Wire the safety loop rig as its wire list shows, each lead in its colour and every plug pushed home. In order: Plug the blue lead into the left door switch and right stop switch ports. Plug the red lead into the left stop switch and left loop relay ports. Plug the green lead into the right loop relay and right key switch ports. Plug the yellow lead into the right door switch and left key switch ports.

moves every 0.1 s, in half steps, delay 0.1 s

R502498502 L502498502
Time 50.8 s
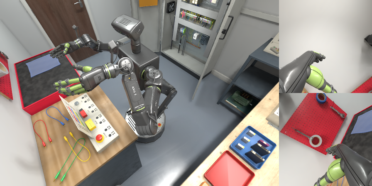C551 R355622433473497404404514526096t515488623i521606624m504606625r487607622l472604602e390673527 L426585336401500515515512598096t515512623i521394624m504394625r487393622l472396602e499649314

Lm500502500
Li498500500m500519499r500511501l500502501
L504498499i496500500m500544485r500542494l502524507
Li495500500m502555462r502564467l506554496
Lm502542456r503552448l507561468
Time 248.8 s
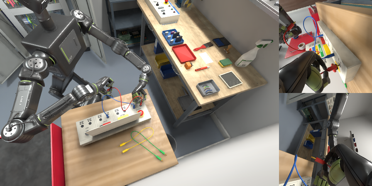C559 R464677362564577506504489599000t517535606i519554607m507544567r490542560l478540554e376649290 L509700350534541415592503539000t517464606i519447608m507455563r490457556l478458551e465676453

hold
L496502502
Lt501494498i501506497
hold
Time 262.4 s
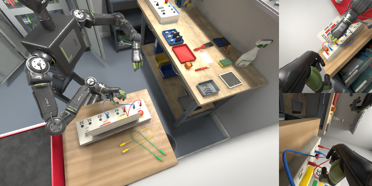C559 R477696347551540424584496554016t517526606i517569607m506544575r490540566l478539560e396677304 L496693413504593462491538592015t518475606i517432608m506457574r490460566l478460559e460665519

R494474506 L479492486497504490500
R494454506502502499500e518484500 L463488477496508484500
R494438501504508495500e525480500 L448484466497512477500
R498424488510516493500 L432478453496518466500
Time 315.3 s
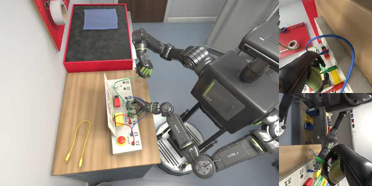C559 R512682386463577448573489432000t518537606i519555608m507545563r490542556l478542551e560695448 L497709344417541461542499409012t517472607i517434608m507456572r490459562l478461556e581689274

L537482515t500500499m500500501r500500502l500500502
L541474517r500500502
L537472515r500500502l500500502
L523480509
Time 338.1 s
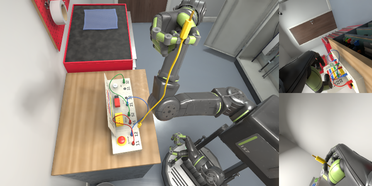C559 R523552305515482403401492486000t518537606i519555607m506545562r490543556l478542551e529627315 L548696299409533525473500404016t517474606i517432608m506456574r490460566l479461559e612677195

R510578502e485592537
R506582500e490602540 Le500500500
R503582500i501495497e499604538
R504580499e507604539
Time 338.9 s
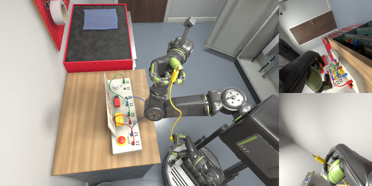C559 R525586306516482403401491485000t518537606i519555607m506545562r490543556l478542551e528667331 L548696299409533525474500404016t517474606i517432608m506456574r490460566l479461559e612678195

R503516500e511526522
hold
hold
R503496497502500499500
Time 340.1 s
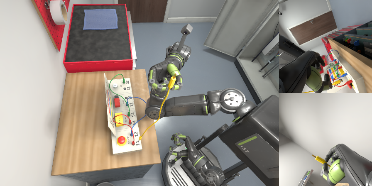C559 R525591306516483403401492485000t518537606i519555607m506545562r490543556l478542551e531674335 L548696299409533525474500404016t517474606i517432608m506456574r490460566l479461559e612678195

hold
hold
hold
hold
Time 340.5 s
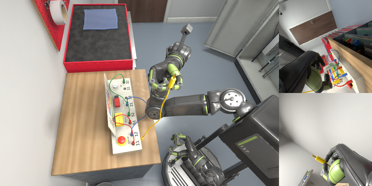C559 R525591305516483403401492485000t518537606i519555607m506545562r490543556l478542551e531674335 L548696299409533525474500404016t517474606i517432608m506456574r490460566l479461559e612678195

hold
hold
hold
hold
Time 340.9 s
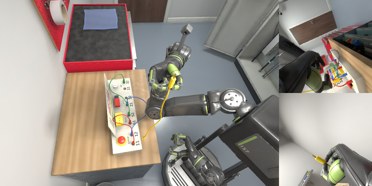C559 R525591305516483403401492485000t518537606i519555607m506545562r490543556l478542551e531674335 L548696299409533525474500404016t517474606i517432608m506456574r490460566l479461559e612678195

hold
hold
hold
hold
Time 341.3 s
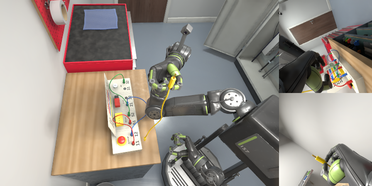C559 R525591305516483403401492485000t518537606i519555607m506545562r490543556l478542551e531674335 L548696299409533525474500404016t517474606i517432608m506456574r490460566l479461559e612678195

hold
hold
hold
hold
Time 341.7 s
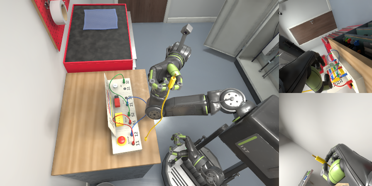C559 R525591305516483403401492485000t518537606i519555607m506545562r490543556l478542551e531674335 L548696299409533525474500404016t517474606i517432608m506456574r490460566l479461559e612678195

hold
hold
hold
hold
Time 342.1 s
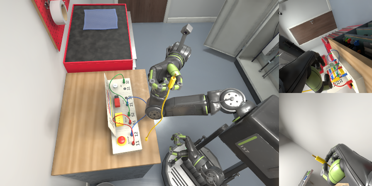C559 R525591305516483403401492485000t518537606i519555607m506545562r490543556l478542551e531674335 L548696299409533525474500404016t517474606i517432608m506456574r490460566l479461559e612678195

hold
hold
hold
hold
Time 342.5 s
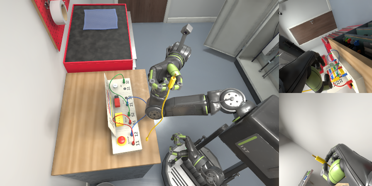C559 R525591305516483403401492485000t518537606i519555607m506545562r490543556l478542551e531674335 L548696299409533525474500404016t517474606i517432608m506456574r490460566l479461559e612678195

hold
hold
hold
hold
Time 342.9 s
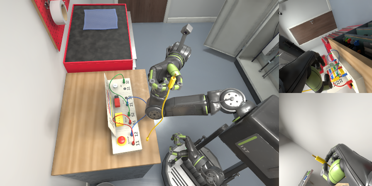C559 R525591305516483403401492485000t518537606i519555607m506545562r490543556l478542551e531674335 L548696299409533525474500404016t517474606i517432608m506456574r490460566l479461559e612678195

hold
hold
R506498500
R504506502e505512503
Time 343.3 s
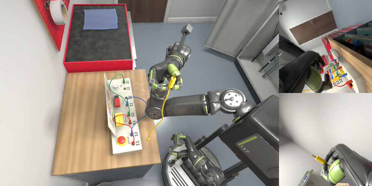C559 R525591306516483403401492485000t518537606i519555607m506545562r490543556l478542551e531674335 L548696299409533525474500404016t517474606i517432608m506456574r490460566l479461559e612678195

R504514502e510524512
R503528503e519540518
R502540506e523548509
R501542507
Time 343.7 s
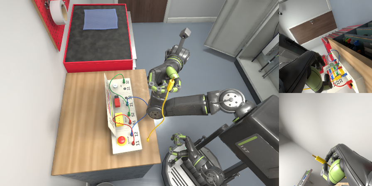C559 R525596306516483403401492485000t518537606i519555607m506545562r490543556l478542551e533678338 L548696299409533525474500404016t517474606i517432608m506456574r490460566l479461559e612678195

R500538503
R494526500
R487514498
R482504497
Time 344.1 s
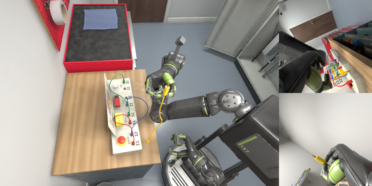C559 R523603307516483403401492485000t518537606i519555607m506545562r490543556l478542551e537687336 L548696299409533525474500404016t517474606i517432608m506456574r490460566l479461559e612678195

R480498496
R480496496
R482496494t500504499i501494496
R482498494
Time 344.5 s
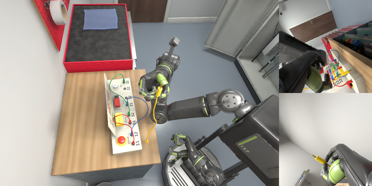C559 R518604306516483403402492485000t518537606i519555607m506545562r490543556l478542551e538688335 L548696299409533525474500404016t517474606i517432608m506456574r490460566l479461559e612678195

R480498496
R480496496
R480496496
R482498494
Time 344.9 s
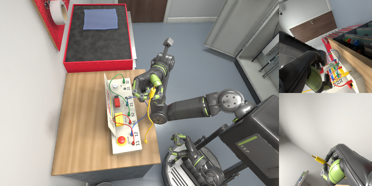C559 R513604305517483403402492485000t518536606i519555606m506545562r490543556l478542551e537687335 L548696299409533525474500404016t517474606i517432608m506456574r490460566l479461559e612678195

R483498496
R489496496
R496496498
R500496500
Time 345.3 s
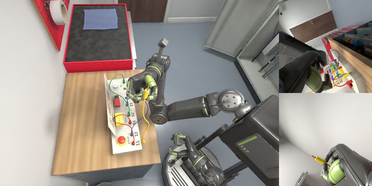C559 R509604305517483403402492485000t518536606i519555606m506545562r490543556l478542551e537687334 L548696299409533525474500404016t517474606i517432608m506456574r490460566l479461559e612678195

hold
hold
hold
hold
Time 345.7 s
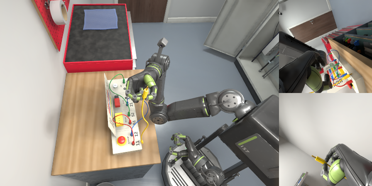C559 R509604305516483403401492485000t518536606i519555606m506545562r490543556l478542551e537687334 L548696299409533525474500404016t517474606i517432608m506456574r490460566l479461559e612678195

R504498499
hold
R504498499t501505498i501495497
hold
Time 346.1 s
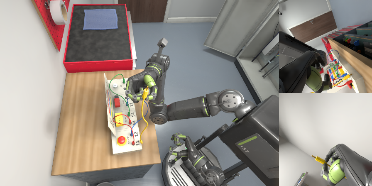C559 R509604305516483403401492485000t518536606i519555606m506545562r490543556l478542551e537687334 L548696299409533525474500404016t517474606i517432608m506456574r490460566l479461559e612678195

R504498499
hold
L502498499t499503500i499497500
L494500500
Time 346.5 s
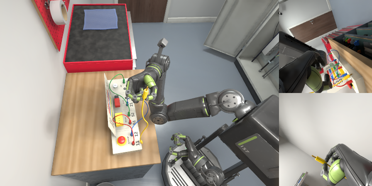C559 R509604305516483403401492485000t518536606i519555606m506545562r490543556l478542551e537687334 L548696299409533525474500404016t517474606i517432608m506456574r490460566l479461559e612678195

L483502502502500499500
L467506505502498496500t500501500
L450510506500498494500
L433516508502500493500
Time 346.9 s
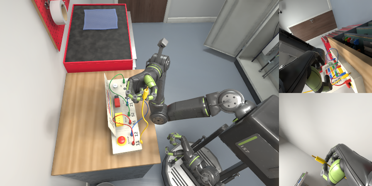C559 R509604304516483403401492485000t518536606i519555606m506545562r490543556l478542551e537687334 L542698300409534524474501403020t516477606i517429608m506456574r490460566l479461559e610676197

L423518509502500493500
L428514509502500493500
L443510507500500494500
L461508504500500494500
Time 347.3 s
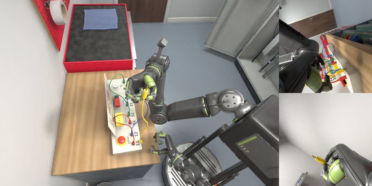C559 R509604305516483403401492485000t518536606i519555606m506545562r490543556l478542551e537687334 L526702302411539525474504403020t517477606i517429608m506456574r490460566l479461559e602667204

L479504503
Ri501496498 L492500499
hold
hold
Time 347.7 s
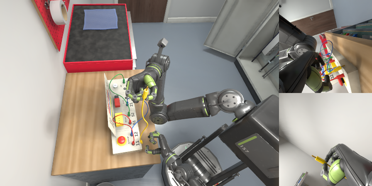C559 R509604305516483403401492485000t518537606i519555607m506545562r490543556l478542551e537687334 L521703302412541525475505403020t517477606i517429608m506456574r490460566l479461559e598662208

hold
L497504503t501495500i501505500
L488510505
L481516509i501505500
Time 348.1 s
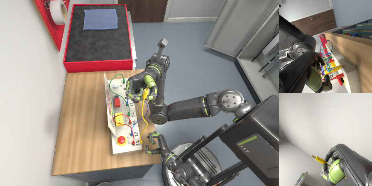C559 R509604304516483403401492485000t518537606i519555607m506545562r490543556l478542551e537687334 L520704302412541525475504403017t517475606i517431608m506456574r490460566l479461559e598662209

L475516508i500503500
L477510507
L483506504t500501500
Lt500500499i501503499m500500499r500500499l500500499
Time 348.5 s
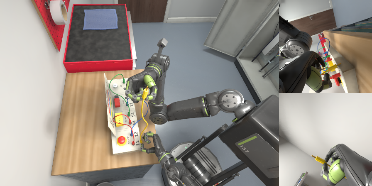C559 R509604305516483403401492485000t518537606i519555607m506545562r490543556l478542551e537687334 L515707304412541525475504403012t518472606i517435608m506456574r490460566l479461559e595661214

L501498502t500499500i500500499m499500500r500499500l500501500
Li500502499l500501500
Li500499501m500500501l500500501
Lt500496501i500504501
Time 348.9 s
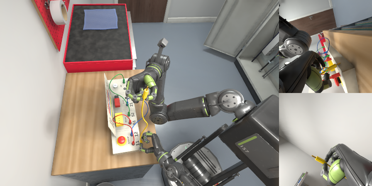C559 R509604304516483403401492485000t518537606i519555607m506545562r490543556l478542551e537687334 L514708304412541525475504403010t517471606i518436607m506456574r490459566l479461559e595660216

Lt500496500
Lt500496500i500505500r500501500
Lt500497500i501505500
L504498499i501505500
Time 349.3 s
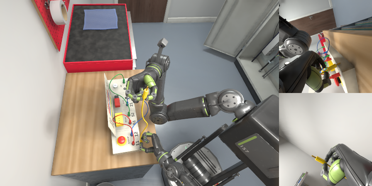C559 R509604305516483403401492485000t518537606i519555607m506545562r490543556l478542551e537687334 L514708304412541525475504403004t518467606i518440608m506456574r490460566l479461560e595660216

Rt501506497 Lt500498500i501506500
Lt500497500i500505500
Lt500497500i500505500
Lt500501499i500501499
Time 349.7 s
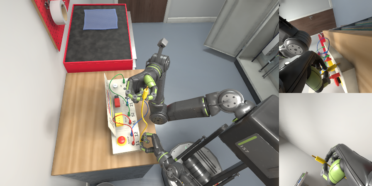C559 R509604305516483403401492485000t518537606i519555607m506545562r490543556l478542551e537687334 L514708304412541525475504403000t517465607i519446609m506456575r490460566l479461560e595661216

Lt501499498i501503497m500500499r500500499l500500499
Lt500496497i501505496m500500497r500500497l500500497
Li501505497l501500497
Lt500494497i501505498m500500497r500500497
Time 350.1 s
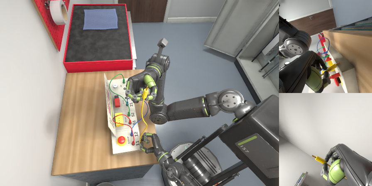C559 R509604305516483403401492485000t518537606i519555607m506545562r490543556l478542551e537687334 L514708304412541525475504403000t518466607i519447607m506456573r490460564l478461558e595661216

Li501504498m500500497r500500497l501499497
Lt501496499i501504499m500500497r500500497
Lm500500497r500500497l500500498
Lt501496499m500500497r500500497l500500498
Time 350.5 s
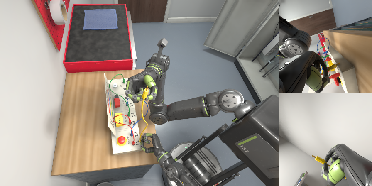C559 R509604305516483403401492485000t518537606i519555607m506545562r490543556l478542551e537687334 L514708304412541525475504403000t518462605i520451606m506456569r490460561l479460555e595661216

Lt501495498m500500497l500500498
Lr500500498
Lt500500501i499498499m500500501r500500501l500500501
Lt500508501i498488501m500500505r500500504l501501502
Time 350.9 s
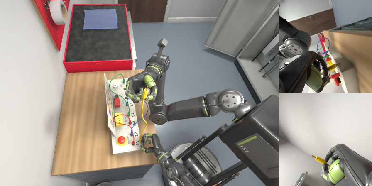C559 R509604305516483403401492485000t518537606i519555607m506545562r490543556l478542551e537687334 L514708304412541525475504403000t518461605i521451607m507456566r491460558l479460553e595661216

Lt499514502i497480501m500500506l500501505
Lt499513501i497481501m500500506r499498505
Lt499510501m500500504r499499504l500500503
Lt500504499i499496500l500500502
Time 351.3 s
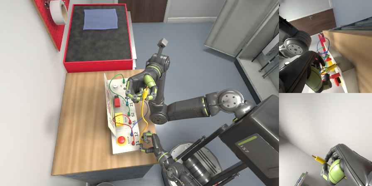C559 R509604305516483403401492485000t518537606i519555607m506545562r490543556l478542551e537687334 L514708304412541525475504403016t517474607i517431608m506457573r490460564l479461558e595661216

Lr500500502
Lr500500501l500500501
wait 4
L504496499
L509496498
L522490494
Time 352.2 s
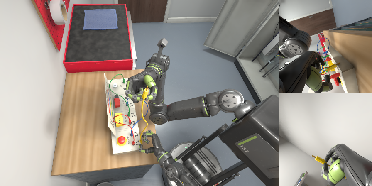C559 R509604305516483403401492485000t518537606i519555607m506545562r490543556l478542551e537687334 L514708304412541525475504403019t517477606i517429608m506457574r490460566l478461559e595661216

L535484491
L539480487
L539480487
L535484491
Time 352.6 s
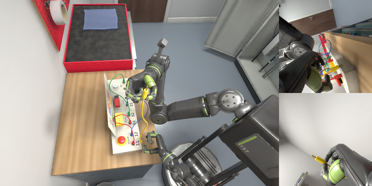C559 R509604305516483403401492485000t518537606i519555607m506545562r490543556l478542551e537687334 L520705303412541525475504403019t517477606i517429608m506457574r490460566l478461559e597662210

L527488495
L516492497
hold
hold
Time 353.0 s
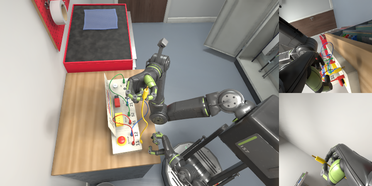C559 R509604305516483403401492485000t518537606i519555607m506545562r490543556l478542551e537687334 L525703301412541525475504403019t517477606i517429608m506457574r490460566l478461559e600664206

L494500502t500495500i500505500
L485506505503498500500
L475510508i500505500
L471514509
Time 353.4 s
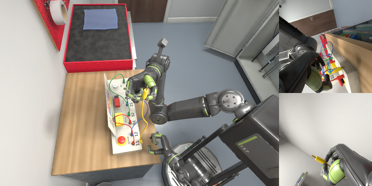C559 R509604305516483403401492485000t518537606i519555607m506545562r490543556l478542551e537687334 L523704302412541525475505403014t517474606i517433608m506457574r490460566l478461559e599664207

L469512511t500499500i500501500
L472512511t500502500i500501500
L478508508t500500499i501504499m500500499r500500499l501500499
L485506505t500501500i500501500m499500500r500501500l501500500
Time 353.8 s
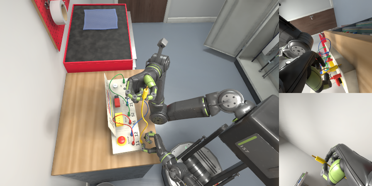C559 R509604305516483403401492485000t518537606i519555607m506545562r490543556l478542551e537687334 L516707304412541525476506403012t517472606i517435608m507457574r490460566l478461559e596663214

Lt500497499i500503499m500500499r500500499l500500499
L502498499t500499501i499498501m500500501r500500501l500500501
Li500498500
hold
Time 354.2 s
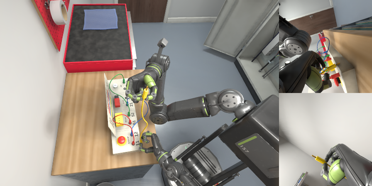C559 R509604305516483403401492485000t518537606i519555607m506545562r490543556l478542551e537687334 L513708305412540525476506403010t517471606i518437607m506457573r490460565l478461559e595662216

hold
Rt502506497i500496499 Lt500495499i500505500
Li500505500
Lt500495500
